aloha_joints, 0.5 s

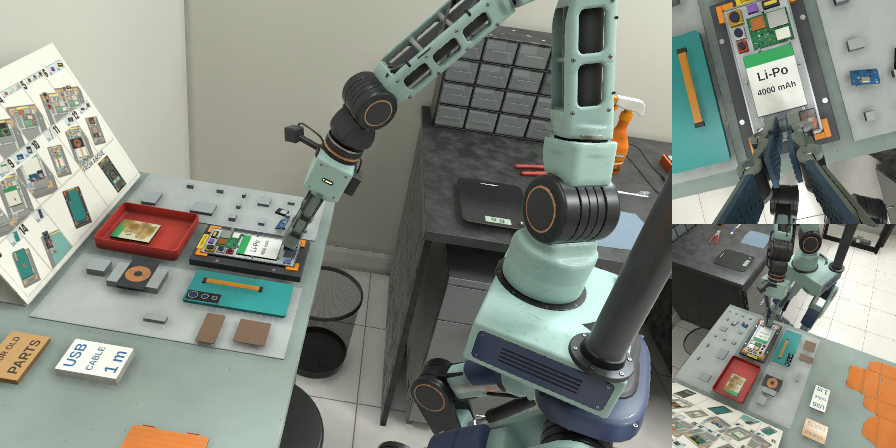R joints 48 17 71 132 -38 26 31, 438 130 879, 32 12 -94, 35 -94 0, 8. Torso joints 253. Base. Camera 52 847 1444, 33 -77 -55, -88 -46 11
[0.833, 0.297, 1.241, 2.306, -0.663, 0.460, 0.545, 0.06, 0.253, 0.000, 0.000, 0.000]

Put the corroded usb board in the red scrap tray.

[0.592, 0.436, 1.087, 2.069, -0.730, 0.611, 0.583, 0.04, 0.253, 0.000, 0.000, 0.000]
